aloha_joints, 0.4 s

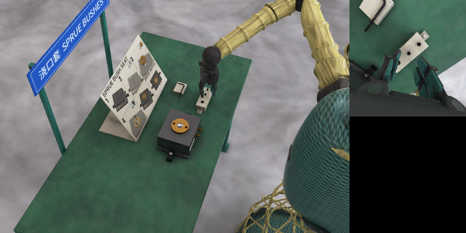R joints 120 67 46 121 91 70 112, 601 -372 79, 0 0 -100, -89 -46 0, 43. Torso joints 655. Camera 392 901 1477, 17 -60 -78, -95 -31 2
[2.090, 1.170, 0.799, 2.114, 1.592, 1.228, 1.952, 0.39, 0.655]

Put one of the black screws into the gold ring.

[2.077, 1.165, 0.793, 2.110, 1.583, 1.213, 1.954, 0.16, 0.655]
